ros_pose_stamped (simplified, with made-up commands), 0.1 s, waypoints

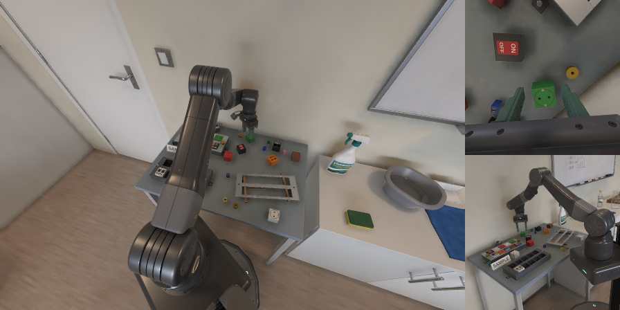R 355 -614 69, 0 0 -100, 97 -24 0, 56. Base. Head -43 50. Camera -113 -57 737, 47 -44 -77, -69 -73 0
pose: {position: {x: 0.3549, y: -0.6138, z: 0.0693}, orientation: {x: -0.788, y: -0.615, z: 0.000, w: 0.003}}
gripper: {position: 0.0558}
base: {forward: 0.0000, left: 0.0000, turn_left: 0.000}
head: {pan: -0.757, tilt: 0.870}

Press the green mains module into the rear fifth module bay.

pose: {position: {x: 0.3498, y: -0.6353, z: 0.0595}, orientation: {x: -0.771, y: -0.637, z: -0.002, w: -0.001}}
base: {forward: 0.0008, left: 0.0000, turn_left: 0.000}
head: {pan: -0.743, tilt: 0.867}
